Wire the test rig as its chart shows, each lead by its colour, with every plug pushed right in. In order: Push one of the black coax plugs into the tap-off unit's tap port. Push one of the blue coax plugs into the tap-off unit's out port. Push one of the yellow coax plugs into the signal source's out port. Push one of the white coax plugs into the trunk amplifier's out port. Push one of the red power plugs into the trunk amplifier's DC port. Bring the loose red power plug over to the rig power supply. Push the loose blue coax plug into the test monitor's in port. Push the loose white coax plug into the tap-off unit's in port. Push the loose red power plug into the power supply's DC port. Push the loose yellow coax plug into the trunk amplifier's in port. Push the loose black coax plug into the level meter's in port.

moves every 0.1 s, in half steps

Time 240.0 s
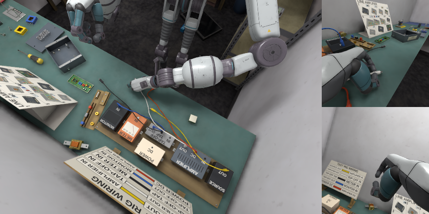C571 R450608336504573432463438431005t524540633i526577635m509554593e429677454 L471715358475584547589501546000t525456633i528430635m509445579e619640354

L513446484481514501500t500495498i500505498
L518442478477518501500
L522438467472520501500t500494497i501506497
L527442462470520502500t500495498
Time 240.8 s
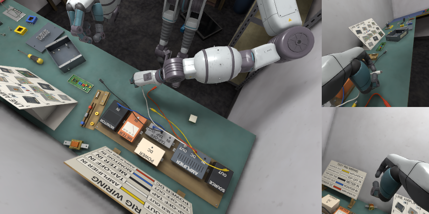C571 R450608336504573432463438431005t524540633i526577635m509554593e429677454 L481692344481597517597516518000t525456633i527430636m509444579e629622349

L534456453469522504500e530456495
L538466450468522501500
L541478445468522501500i501505497
L542482438468522501500
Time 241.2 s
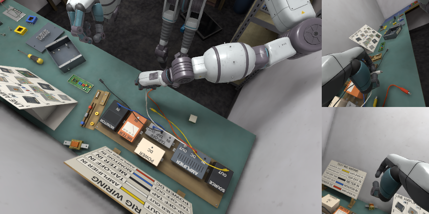C571 R450608336504573432463438431005t524540633i526577635m509554593e429677454 L489685332480598498598520498000t525456633i527430636m509444578e635615348

L544492439470520502500i501506497
L546492439470520502500i501505498
L546494439468522501500i501506497
L547494437468522501500i501505498e530482511
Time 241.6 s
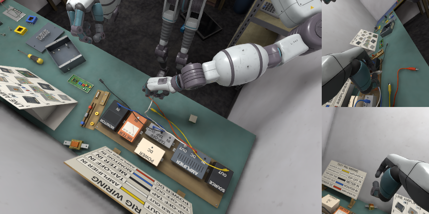C571 R450608336504573432463438431005t524540633i526577635m509554593e429677454 L498683319477595479596518479000t525456633i527430636m509444578e642612351

L545494436467522503500t501495498i501505497
L545492436467520503500
L547496437468520501500t501494498i501506497
L547494437468522501500t500495498i500505498
